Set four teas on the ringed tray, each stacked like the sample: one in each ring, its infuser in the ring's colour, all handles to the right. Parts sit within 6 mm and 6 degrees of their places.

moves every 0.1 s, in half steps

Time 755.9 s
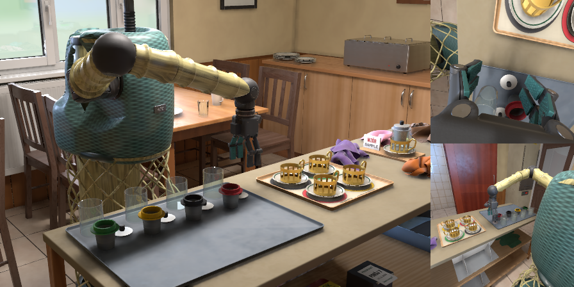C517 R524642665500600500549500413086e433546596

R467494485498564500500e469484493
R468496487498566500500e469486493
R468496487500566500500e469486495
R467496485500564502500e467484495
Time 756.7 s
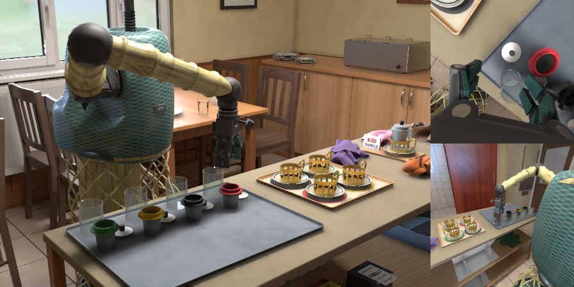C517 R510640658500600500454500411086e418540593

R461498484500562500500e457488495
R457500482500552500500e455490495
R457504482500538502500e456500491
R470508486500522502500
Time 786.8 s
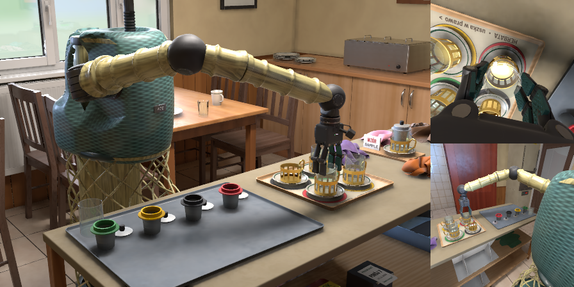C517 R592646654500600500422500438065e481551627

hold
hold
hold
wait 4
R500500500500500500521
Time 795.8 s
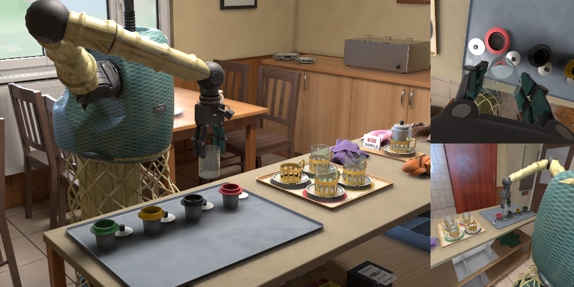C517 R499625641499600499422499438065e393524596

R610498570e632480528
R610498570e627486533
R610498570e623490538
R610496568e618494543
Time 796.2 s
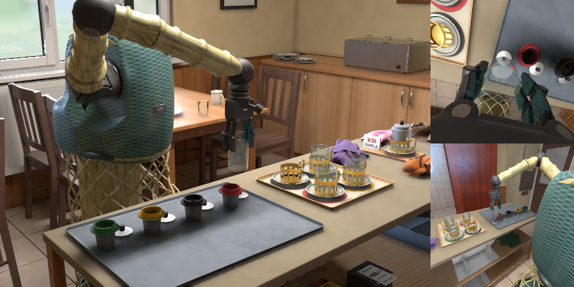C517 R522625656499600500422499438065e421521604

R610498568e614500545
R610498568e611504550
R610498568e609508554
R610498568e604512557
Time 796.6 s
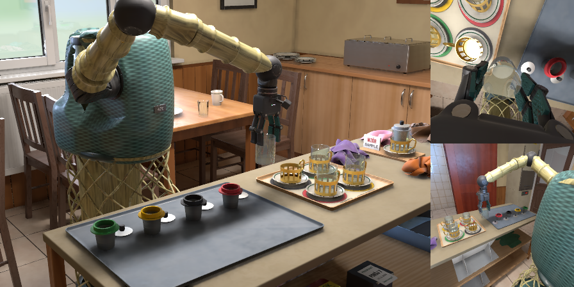C517 R543625669499600500422499438065e446521614

R605502565e598516558
R598504560e590518557
R578508549e570520546
R558510536e550518533
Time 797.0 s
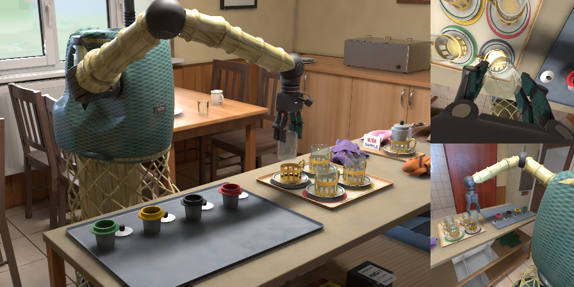C517 R564626682499600500422499438065e466525626

R533510519e529514518
R515510506
R504506501
hold
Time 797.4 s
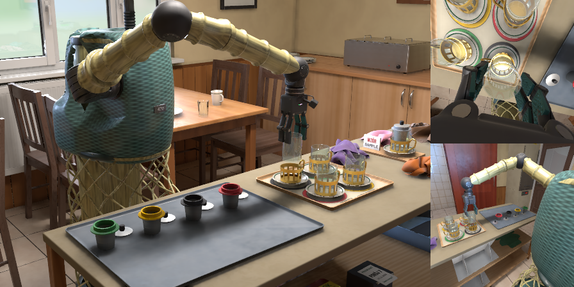C517 R568628684500600500422500438065e470527629

hold
R502512500
R504524501
R504530501
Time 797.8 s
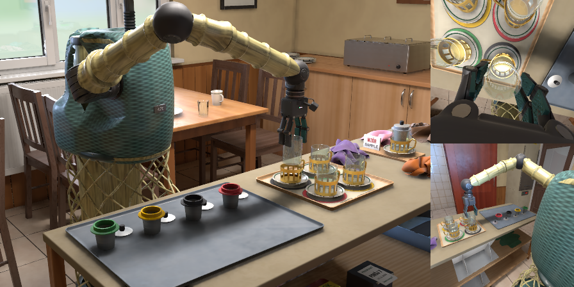C517 R568631684500600500422500438065e471528629

R502528502
R500536500e510520497
R500546500e511526494
R500546500e512524496
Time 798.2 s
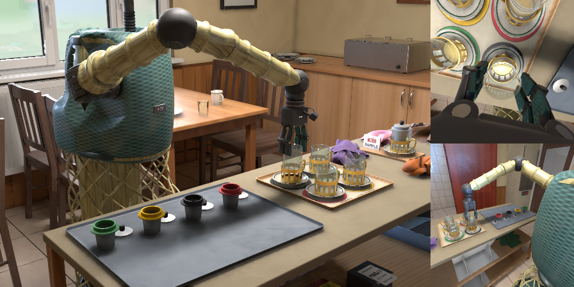C517 R568640684500600500422500438065e473532629

R500538500e510518498
R500530502e508514501
R500522502500500498500e506510501
R500514500e504508499
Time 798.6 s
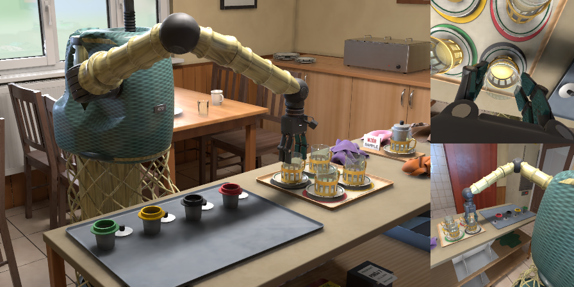C517 R568646684500600500422500438065e475536629

R498508500
hold
hold
R500506500
hold
R500500500
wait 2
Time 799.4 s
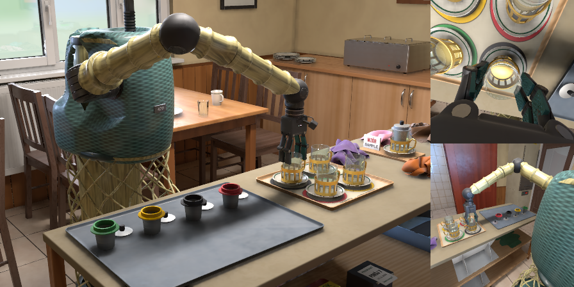C517 R568646684500600500422500438065e475536629

hold
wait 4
R500498500500500500521
R500502500
R500504500
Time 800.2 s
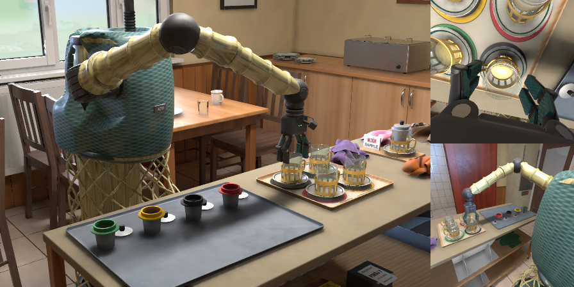C517 R568646684500600500422500438086e475536628

R500504500
R500502500
hold
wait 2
R500490502
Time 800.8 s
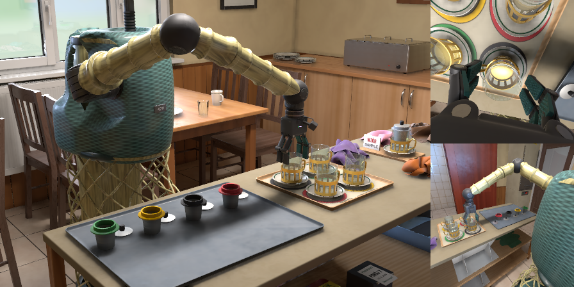C517 R568647684500600500422500438086e476536629

R498478498
R486466488
R469462472e462478476
R444470450e441478457
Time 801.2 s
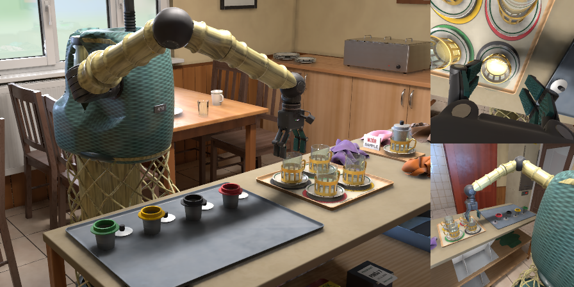C517 R564640680500600500422500438086e471532626

R424482427500500500506e420480441
R412492414e407484435
R405498411500500502500e403490436
R405502411e399492439
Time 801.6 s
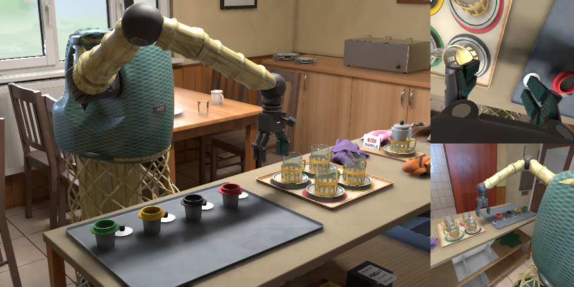C517 R545638662501600500422501438092e451528613

R405506411e398498443
R407510411e397504447
R407512411e395508451
R412518416e400512457
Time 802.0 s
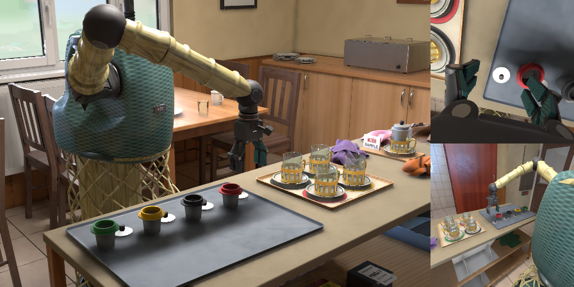C517 R524641643501600500422501438092e428529601

R420524425e411516463
R441528444e437516473
R462528465e465516485
R481524483
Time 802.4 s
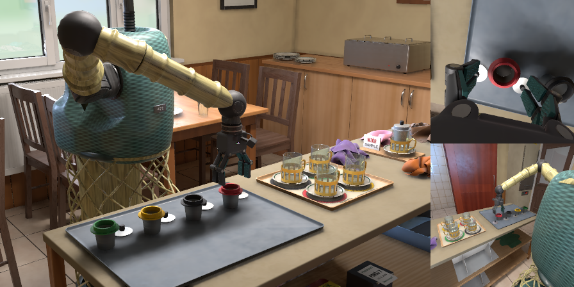C517 R513647632500600500422500438092e413532595

R495516493
hold
hold
hold
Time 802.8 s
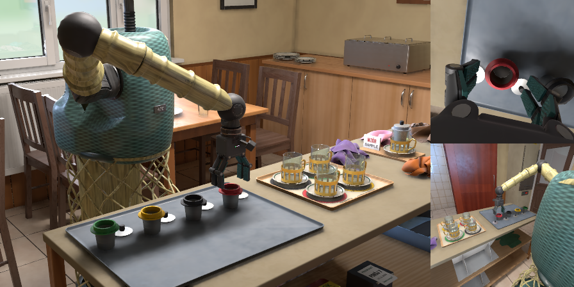C517 R513648632500600500422500438092e413533595

R498512500
R498526498
R500534498
R500532500e511518494
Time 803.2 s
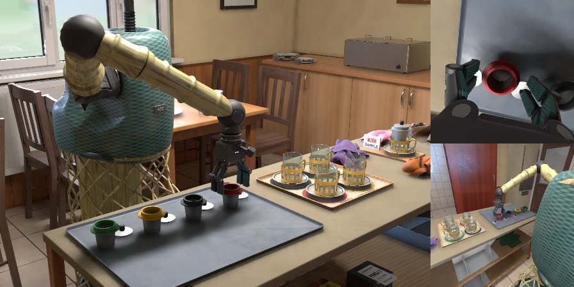C517 R512653631500600500422500438092e415535595

R500526502e509516495
R500520500e508512497
R500514500
R500508502
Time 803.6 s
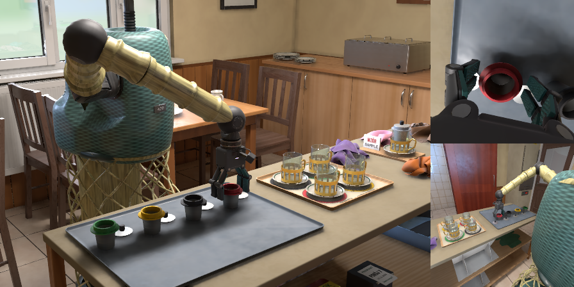C517 R512658631500600500422500438092e416538594

hold
hold
R500500500500500500477
hold
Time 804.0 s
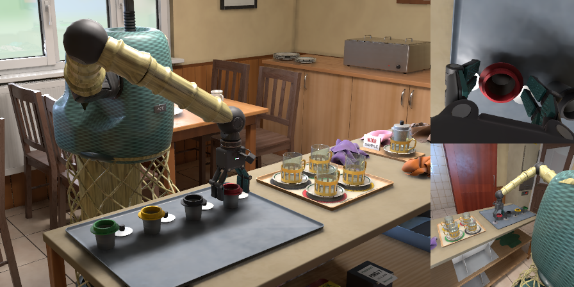C517 R512658632500600500422500438086e417538594

hold
hold
hold
hold
R504490501
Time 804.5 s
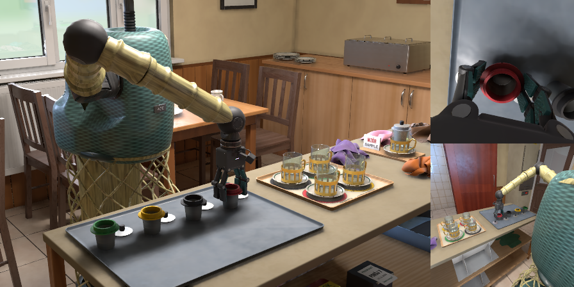C517 R512658632500600500422500438072e417538594

R513478504
R536462511
R562452519e543484520
R591444528e567486528
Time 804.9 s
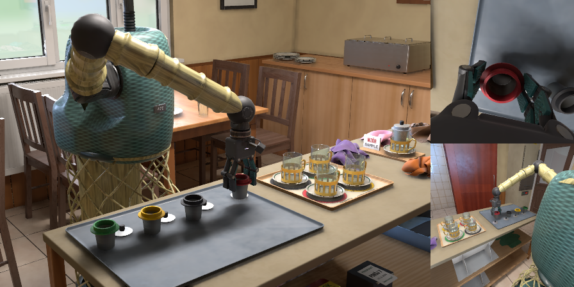C517 R522649634500600500422500438072e421534596

R610446534e584488536
R619448536e591490541
R621450536e592494545
R621450536e590496549
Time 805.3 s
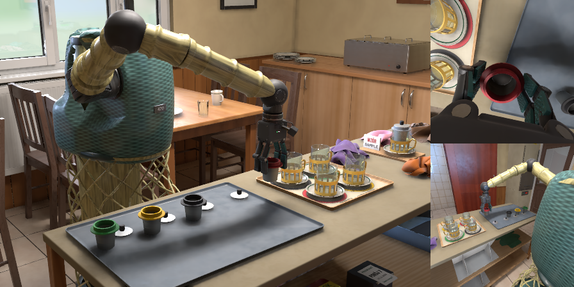C517 R548638642499600500422499438072e441533605

R621452536e591500553
R621456538e591506555
R621458536e590510559
R621462536e589516563
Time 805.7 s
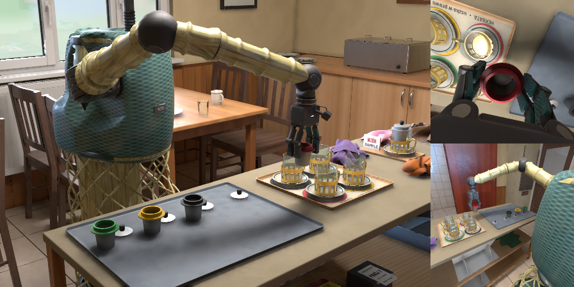C517 R574628649499600500422499438072e461534617

R612474533e585522564
R589490527e567522552
R561504517e548522537
R531512507e525516518
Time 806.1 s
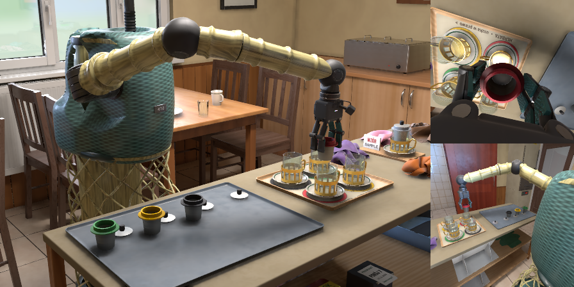C517 R591627655499600500422499438072e477539628

R512512500e509510505
R502508498
hold
hold
hold
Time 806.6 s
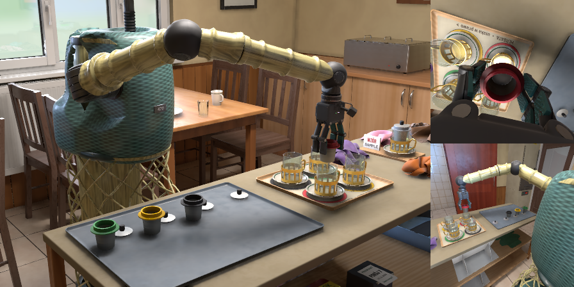C517 R592628654500600500422500438072e478540629

R498516500
R496534503
R498548502
R500550500e507526495
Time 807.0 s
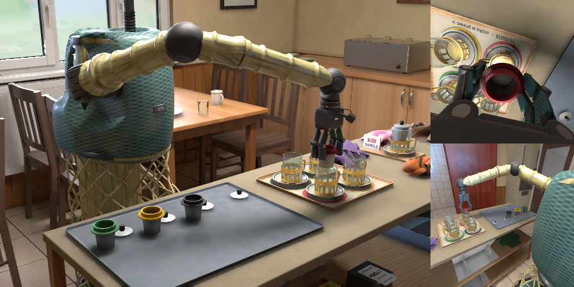C517 R592634655500600500422500438072e479543629

R500546500e507526495
R500540500e506522497
R500532502e504518497
R498524502
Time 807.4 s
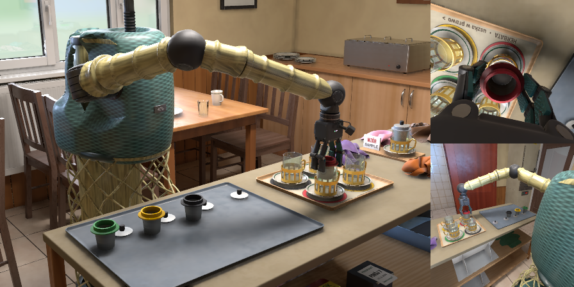C517 R592643655500600500422500438072e481548628

R498516500
R500510500500500500520
R500504500
hold
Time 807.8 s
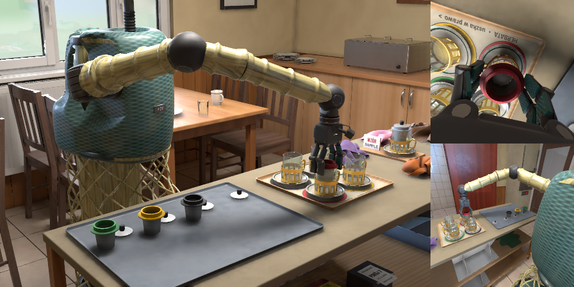C517 R592646655500600500422500438087e481549628

hold
hold
hold
R500490500
